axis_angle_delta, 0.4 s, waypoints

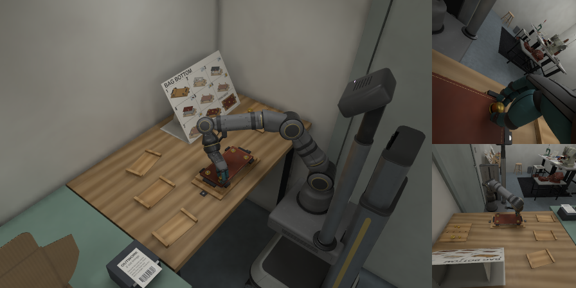R 359 273 58, 0 0 -100, -91 42 0, 20, tips 12 23 104, 20 55 106, 5 56 106. Base. Camera -179 1008 1006, 46 -60 -65, -79 -62 1

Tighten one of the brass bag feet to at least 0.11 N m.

position: 0.0 0.0 0.1; rotation: -0.02 0.00 -1.00 4.4; gripper: 0.9; thumb: 0.0 0.3 0.0; index: 0.0 -0.4 -0.1; middle: 0.0 -1.0 -0.1
